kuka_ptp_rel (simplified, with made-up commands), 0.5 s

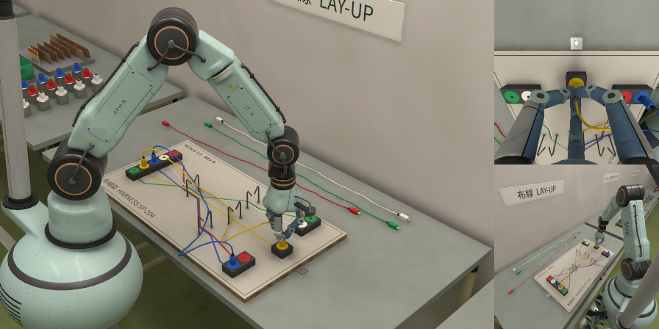R joints 40 27 112 7 35 165, 336 -299 58, 1 -1 -100, -86 51 -1, 1, tips 0 -9 145, 8 2 143, -8 3 142. Torso joints 291. Base. Camera -582 -1177 1044, 57 63 -52, 73 -68 -1

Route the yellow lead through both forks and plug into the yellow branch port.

PTP_REL {A1 0.09, A2 -1.62, A3 0.09, A4 -0.32, A5 1.46, A6 0.29}
GRIP(0.0)
